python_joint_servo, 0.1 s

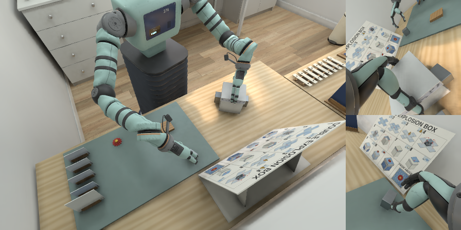R joints 48 48 -22 69 93 -69 24, 636 -296 95, -4 38 -92, 99 17 3, 52, tips 13 7 104, 18 71 105, 3 72 105. L joints 47 25 -22 94 79 -97 17, 543 80 95, 0 0 -100, -59 80 0, 81, tips 13 24 95, 18 -102 97, 3 -101 98. Torso joints 240. Base. Camera 850 -495 740, -49 34 -80, 63 77 -7
right.servo_j([0.835, 0.844, -0.378, 1.208, 1.629, -1.201, 0.422])
right.gripper.move(0.052)
right.move_thumb(0.013, 0.007, 0.104)
right.move_index(0.018, 0.071, 0.105)
right.move_middle(0.003, 0.072, 0.105)
left.servo_j([0.823, 0.434, -0.392, 1.638, 1.386, -1.697, 0.305])
left.gripper.move(0.081)
left.move_thumb(0.013, 0.024, 0.095)
left.move_index(0.018, -0.102, 0.097)
left.move_middle(0.003, -0.101, 0.098)
torso.move(0.240)
base.move(0.000, 0.000, 0.000)

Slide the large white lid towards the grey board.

right.servo_j([0.836, 0.843, -0.378, 1.207, 1.629, -1.201, 0.421])
left.servo_j([0.871, 0.389, -0.410, 1.556, 1.351, -1.665, 0.283])
left.move_index(0.018, -0.099, 0.098)
left.move_middle(0.003, -0.101, 0.099)
